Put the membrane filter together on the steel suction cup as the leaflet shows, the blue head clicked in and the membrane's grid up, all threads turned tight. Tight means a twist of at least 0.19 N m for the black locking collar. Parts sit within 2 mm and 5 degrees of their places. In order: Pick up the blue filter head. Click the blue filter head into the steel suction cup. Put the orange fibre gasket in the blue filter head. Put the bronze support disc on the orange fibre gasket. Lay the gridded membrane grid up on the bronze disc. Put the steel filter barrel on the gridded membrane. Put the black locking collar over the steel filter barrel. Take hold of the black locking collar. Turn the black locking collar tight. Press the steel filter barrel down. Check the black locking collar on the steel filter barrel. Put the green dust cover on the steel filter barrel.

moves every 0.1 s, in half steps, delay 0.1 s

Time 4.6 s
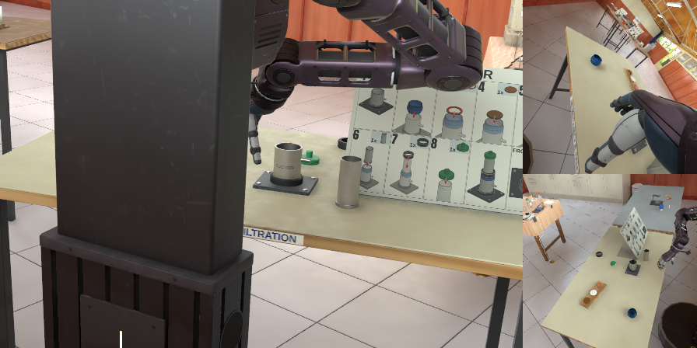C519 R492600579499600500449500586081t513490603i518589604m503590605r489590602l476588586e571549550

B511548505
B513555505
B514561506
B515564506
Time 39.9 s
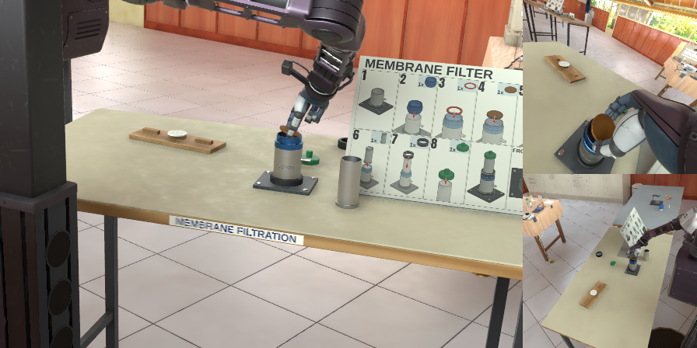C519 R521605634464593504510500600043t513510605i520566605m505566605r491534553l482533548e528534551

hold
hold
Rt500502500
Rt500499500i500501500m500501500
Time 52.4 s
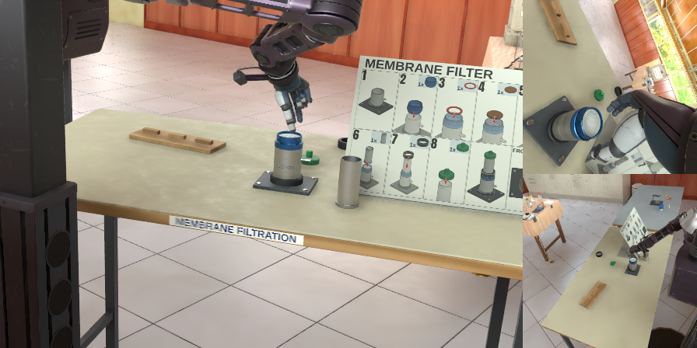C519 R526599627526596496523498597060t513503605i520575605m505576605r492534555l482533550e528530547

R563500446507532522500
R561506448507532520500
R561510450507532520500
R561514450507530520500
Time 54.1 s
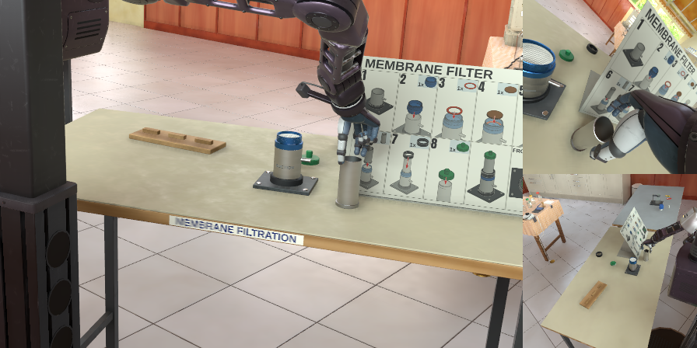C519 R549611607500600500559500581060t513503605i519575605m505576605r492534555l482532550e525527535

R498520500
R496510500
hold
R498500502
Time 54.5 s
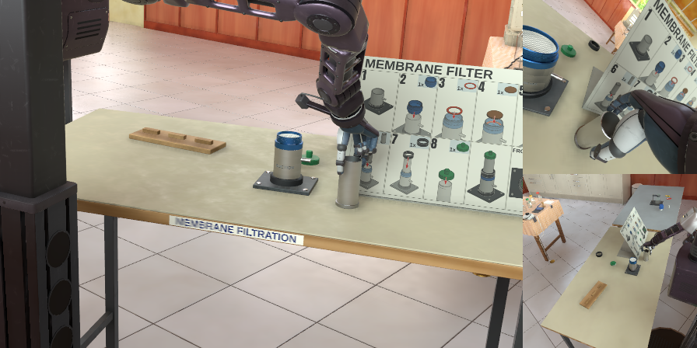C519 R549614607500600500559500581060t513503605i519575605m505576605r492534555l482532550e526528537

hold
Rt500505500i500493501m500494501
R498498500t500511500i500487501m500488501
Rt500511500i500488500m500488500
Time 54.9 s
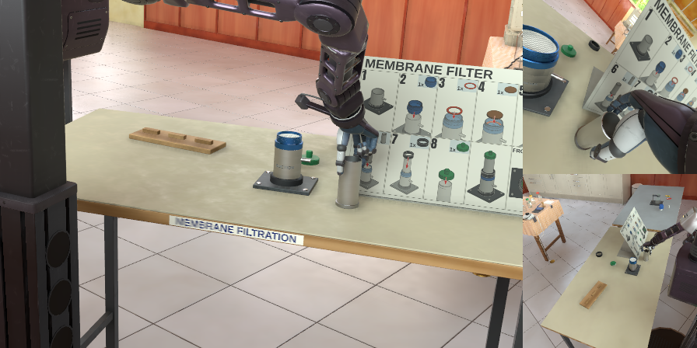C519 R549614607500600500559500581054t513505605i520571606m505573606r492534555l482532550e526528537

Rt500510500i500488500m500487500
Rt500510500i500499500m500494500
Rt500502499i500498499m500499499
Rt501509498i500495498m500496497r500500498l500501499
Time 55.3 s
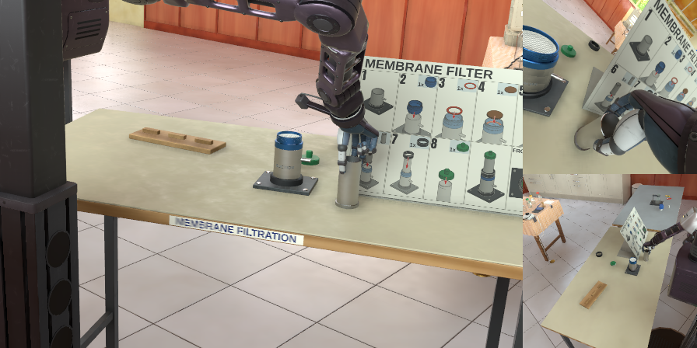C519 R549614607500600500559500581037t513513605i520563606m506563607r492534555l482532550e526528537

Rt501515497i499490498m499492497l500500498
R498496500t501517497m499492498r500500497l501500498
R498478500t501519496i499490498m500490497l501500498
R496456502i499490498r500500498l501500498
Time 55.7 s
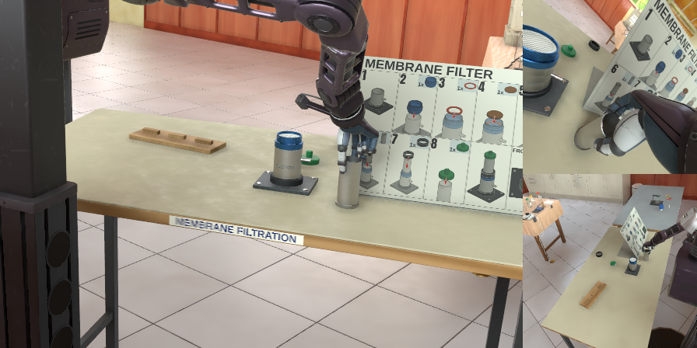C519 R549614607500600500559500581036t513514604i520561605m505562605r492534553l482533548e526528536

R490430507500502500500r500500498l500500498
R485408513500504500500r500500498l500500498
R471400522500506500500
R460404533r500500498l500501498
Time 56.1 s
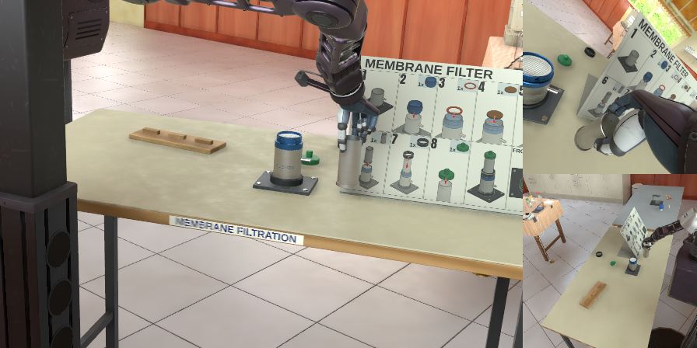C519 R546596610500600500561500579035t513514604i520561605m506562605r492534550l482533545e524524530

R445416548500504500500
R436432556500506500500
R424450565500506500500r500501499l500501499
R420468569500504500500
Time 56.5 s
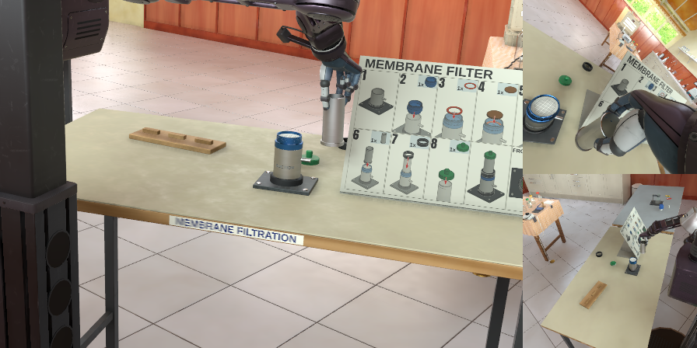C519 R536582619500600500564500577035t513514604i520561605m506562605r492534549l482534544e526524536

R426488565500504500500e519510577
R437504554e515506571
R456514537r500501499
R473518520
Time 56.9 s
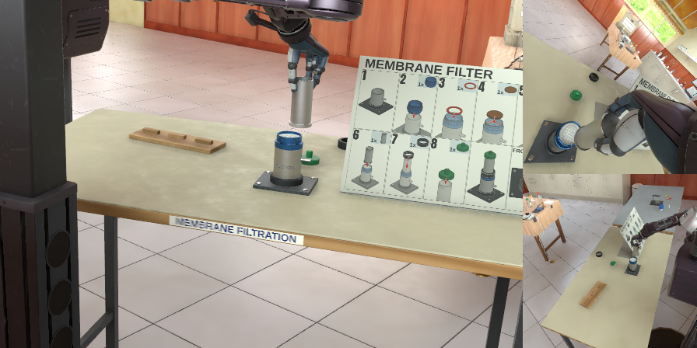C519 R521582632500600500565500576035t513514604i520561605m506562605r492535548l482535543e529526551

R487512509
hold
R496498500
hold
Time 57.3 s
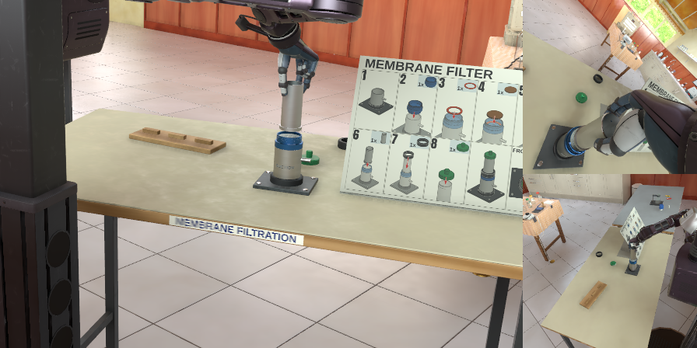C519 R520583633500600500565500576035t513514604i520561605m506562605r492535547l482535543e529527553

hold
hold
hold
R498498500500502500500
